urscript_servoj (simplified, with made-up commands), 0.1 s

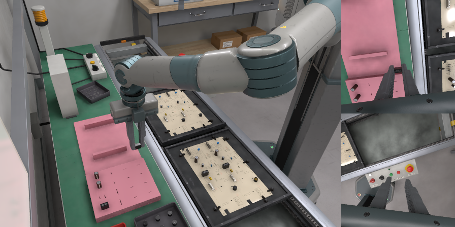R joints 93 52 -81 120 -82 99 -112, 516 -257 287, 0 0 -100, 2 -100 0, 36. L joints 83 56 -102 88 -94 72 -29, 627 430 61, 1 0 -100, -89 -46 -1, 19. Torso joints 750. Base. Camera 491 1034 662, 4 -79 -62, -100 -6 1
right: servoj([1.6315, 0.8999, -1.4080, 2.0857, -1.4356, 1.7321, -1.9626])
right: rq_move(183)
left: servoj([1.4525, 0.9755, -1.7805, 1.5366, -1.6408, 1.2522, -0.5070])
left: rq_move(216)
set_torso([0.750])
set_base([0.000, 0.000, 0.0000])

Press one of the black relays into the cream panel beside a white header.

right: servoj([1.6307, 0.9003, -1.4082, 2.0861, -1.4369, 1.7313, -1.9627])
left: servoj([1.4583, 0.9418, -1.8088, 1.6983, -1.6878, 1.2447, -0.3031])
left: rq_move(228)
set_base([0.000, 0.000, -0.0003])
